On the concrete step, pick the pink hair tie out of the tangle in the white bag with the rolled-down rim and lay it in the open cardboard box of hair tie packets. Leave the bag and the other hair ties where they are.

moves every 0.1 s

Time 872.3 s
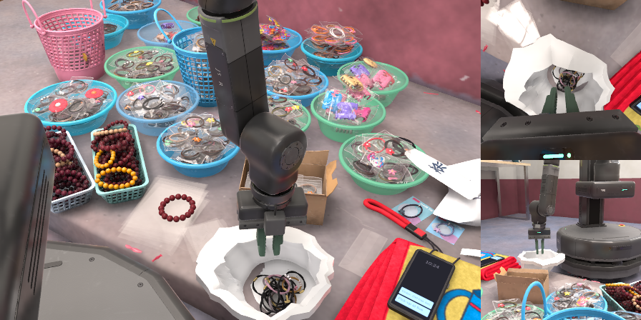C537 R511654385500600500599500512015e498505396

R499530497500492500500
R499530498500495500500
R499527499500497499500
R500523499
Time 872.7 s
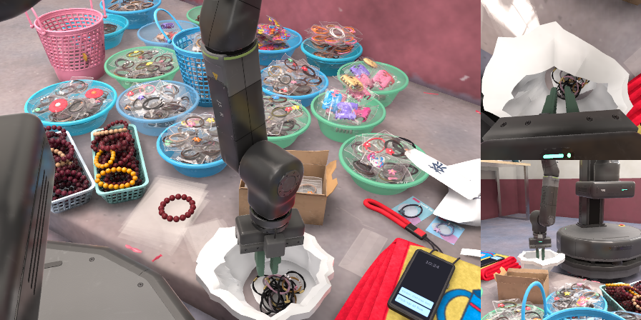C537 R511667384500600500598500520015e499517396

R500519500
R500513500
R500509500
R500505500
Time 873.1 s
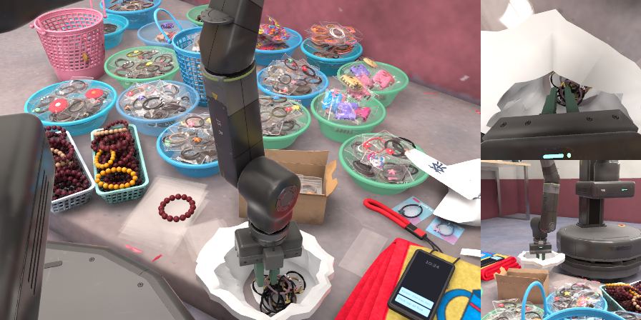C537 R511674384500600500598500520015e499524396

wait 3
R500499500
R500499500500500500485
hold
hold
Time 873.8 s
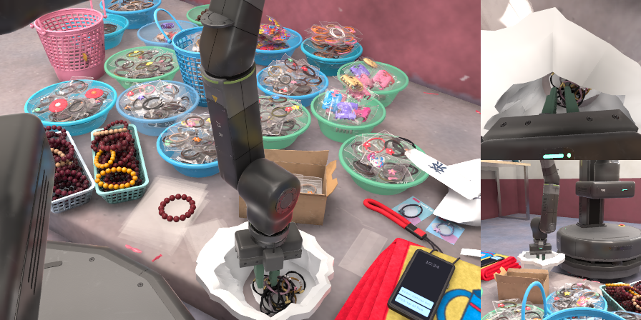C537 R511674384500600500598500520015e499524396

hold
hold
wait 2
R497497500
R495493501
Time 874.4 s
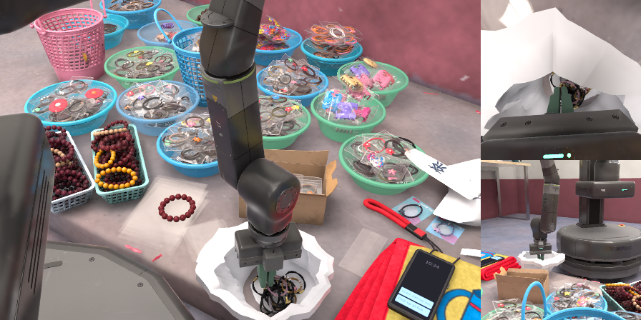C537 R510674384500600500598500520003e499524396

R493488501
R492484502
R492476502499499501500
R494469502498498501500
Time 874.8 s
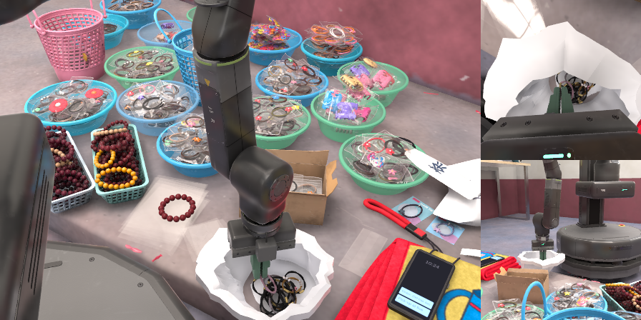C537 R507667385500600499598500521003e497517398

R498464502496497500500
R501464502494497499500
R504465503493496498500
R505467504493496497500
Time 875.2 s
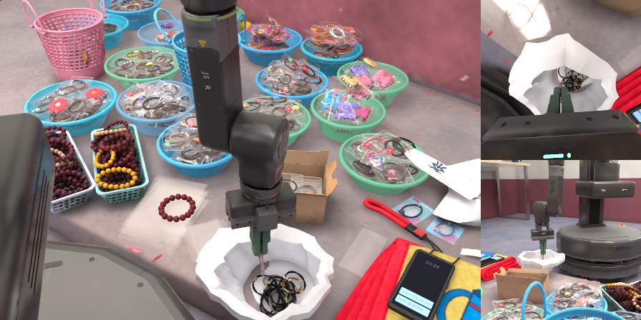C537 R507652386501600491597501526003e495503400

R505471505493496496500
R504478506493497495500
R503488504496498497500
R501496501
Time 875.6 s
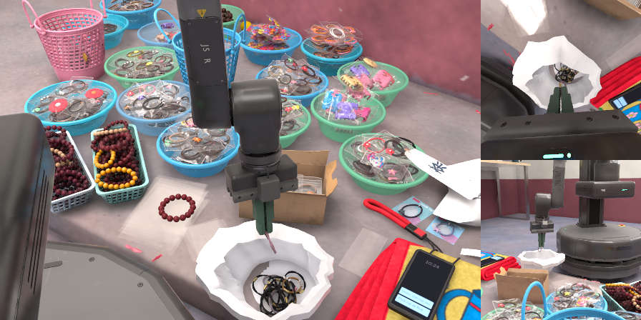C537 R509643388507598483595498530003e492495401

hold
hold
hold
hold
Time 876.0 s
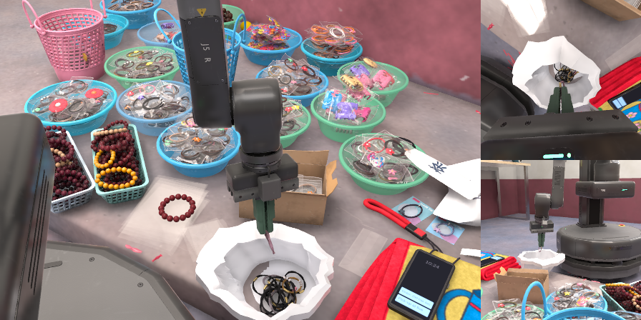C537 R509643388507598483595499530003e492495401

R499500499
hold
hold
R499499500
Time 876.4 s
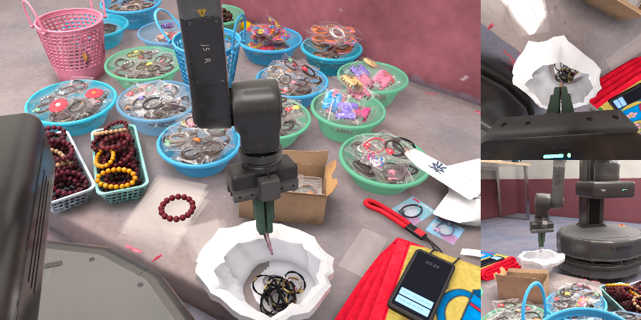C537 R509643388507598483595499530003e492495401

hold
hold
hold
hold
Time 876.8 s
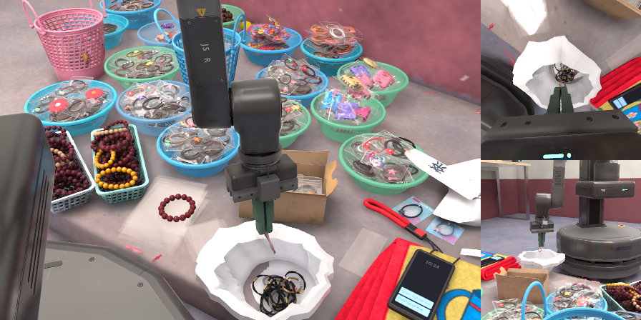C537 R509643388507598483595499530003e492495401

hold
R503499511499498496500
R507498523499496493500
R509498534500494489500
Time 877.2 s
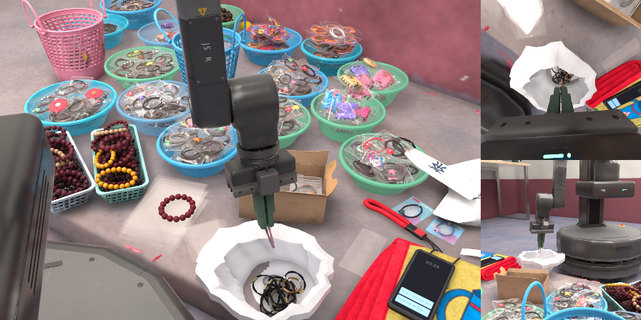C537 R510642393512598482594494533003e490495402

R510498541501493487500
R509499546503493486500
R508499548504493485500
R506501547506493484500
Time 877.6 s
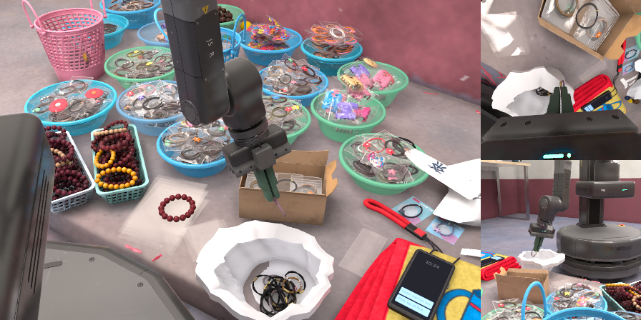C537 R514642411534593487587475542003e485498408

R506504547508493484500
R505507546509493486500
R504511546509493487500
R504518544508492488500
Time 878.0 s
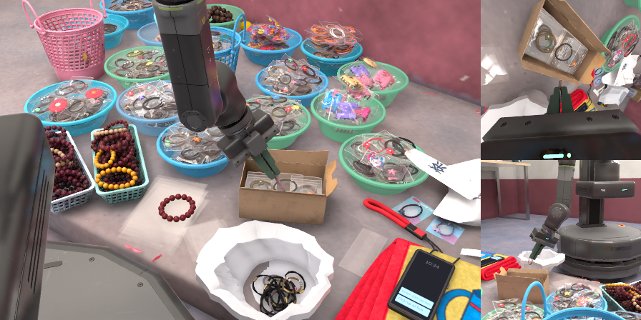C537 R516645431554584501575452545003e480507413

R503524541507491489500
R503528532505493492500
R503529523503495496500
R502525514501497498500
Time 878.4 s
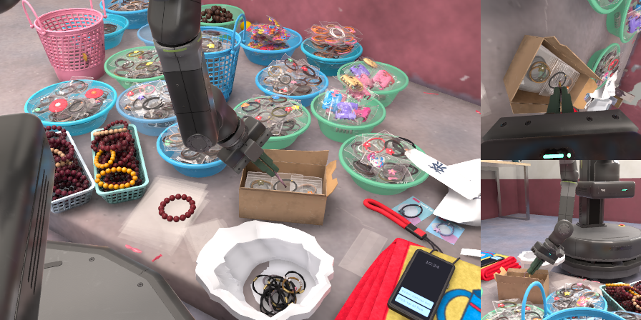C537 R517657446562577513564440549003e476523416

R501519507
R501510503
hold
R500499500
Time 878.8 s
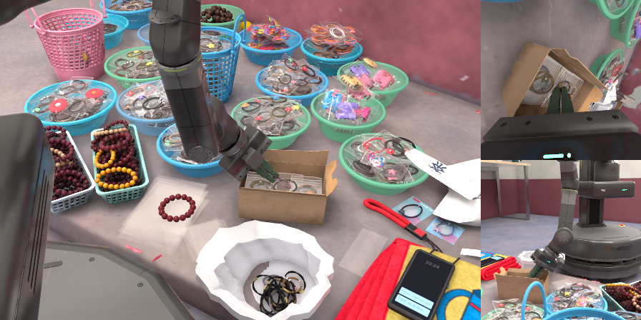C537 R518662448563577514563440549003e475530416

hold
R500499499500500500525
hold
R500499500
hold
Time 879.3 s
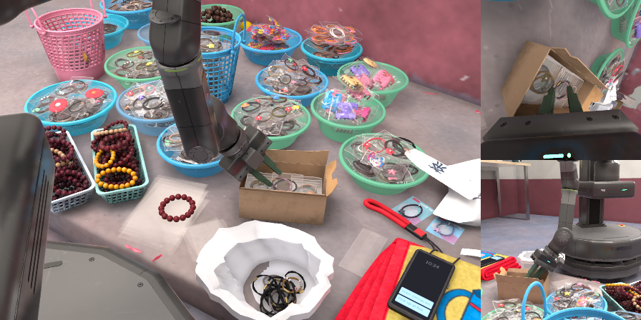C537 R518662448563577513563440549028e475530416

R499497500
R495487499
R491474498
R486462497
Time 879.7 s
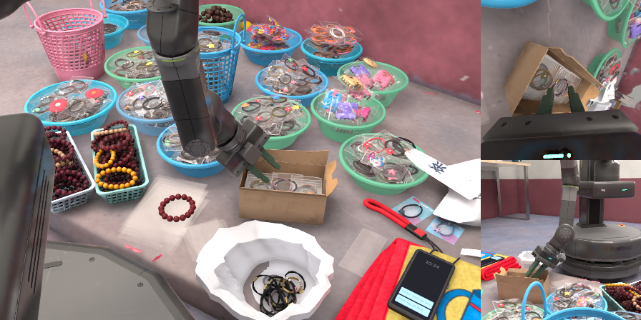C537 R516657448563577514563440549028e475524417

R482456495
R479453495
R479454495
R482461496
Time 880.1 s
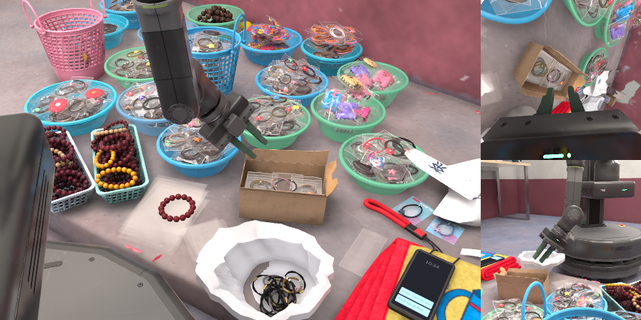C537 R507638446563577514563440549028e470504419

R487470496500500500500
R492483497
R497493499
hold
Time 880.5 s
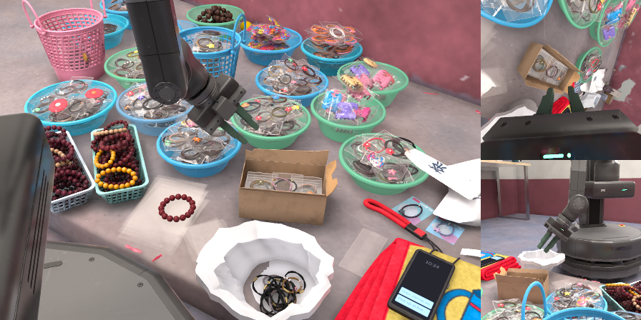C537 R504630445563577514563440549028e467496419

hold
hold
hold
hold
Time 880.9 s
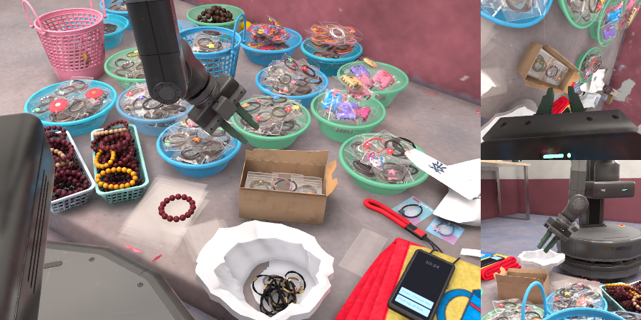C537 R504630445563577514563440549028e467496419

hold
hold
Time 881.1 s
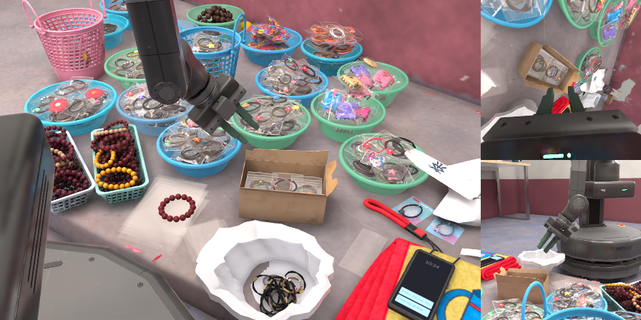C537 R504630445563577514563440549028e467496419

R500499500
done
